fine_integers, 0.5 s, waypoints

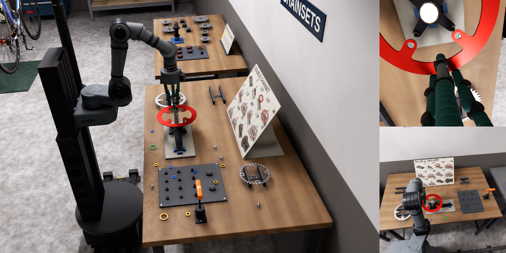R 454 -51 111, 0 1 -100, -83 -56 -1, 31. Base. Camera 450 -1657 1070, 4 82 -57, 100 -8 -5
45441,-5148,11133,-27684,14596,19,3058,0,0,0

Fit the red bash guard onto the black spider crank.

45534,-5144,7935,-27788,14617,-23,116,-2,-10,0
